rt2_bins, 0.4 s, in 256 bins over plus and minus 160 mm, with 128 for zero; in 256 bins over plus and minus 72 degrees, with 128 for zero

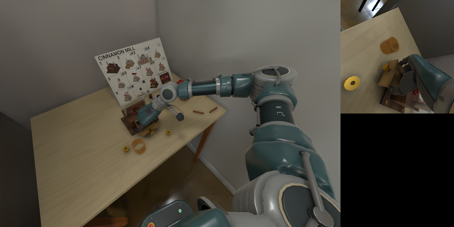R 493 -69 46, 33 9 -94, -26 97 0, 48, tips 15 7 125, 15 96 127, 6 45 63, -10 43 56, -22 41 51. Base. Camera 124 -35 558, 59 -25 -77, -40 -92 0

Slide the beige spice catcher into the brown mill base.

0 145 133 127 128 128 128 167 128 128 128 128 128 128 128 128 128 128 128 128 128 128 128 128 128 128
